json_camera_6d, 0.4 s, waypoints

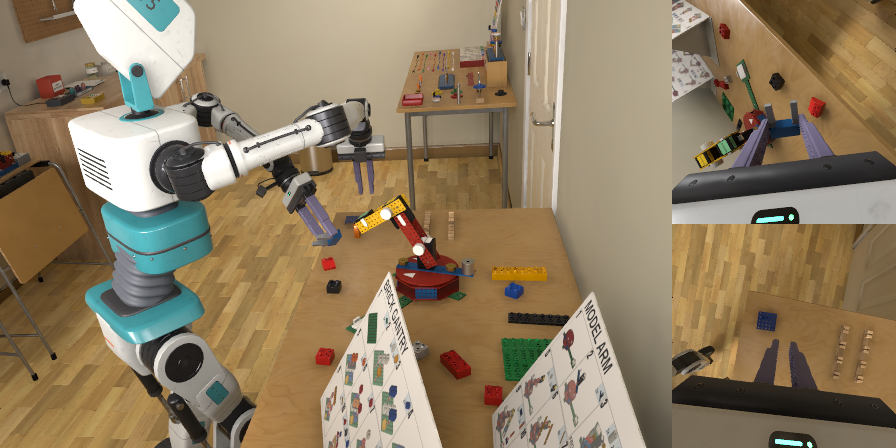R 88 -102 1798, 13 76 63, 99 -4 -15, 20. L -20 32 1621, 56 81 -20, -31 43 85, 53. Base. Camera 1607, -10 -90 -42
{"right": {"position": [0.088, -0.102, 1.798], "rotation": [0.095, -0.646, 0.758, 0.987, -0.036, -0.154], "gripper": 0.020}, "left": {"position": [-0.020, 0.032, 1.621], "rotation": [-0.768, 0.410, -0.492, -0.314, 0.428, 0.847], "gripper": 0.053}, "base": [0.000, 0.000, 0.000]}

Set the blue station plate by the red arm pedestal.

{"right": {"position": [0.087, -0.101, 1.798], "rotation": [0.093, -0.648, 0.756, 0.987, -0.039, -0.154], "gripper": 0.020}, "left": {"position": [-0.002, 0.035, 1.603], "rotation": [-0.742, 0.663, 0.102, 0.136, 0.000, 0.991], "gripper": 0.043}, "base": [0.000, 0.000, 0.000]}
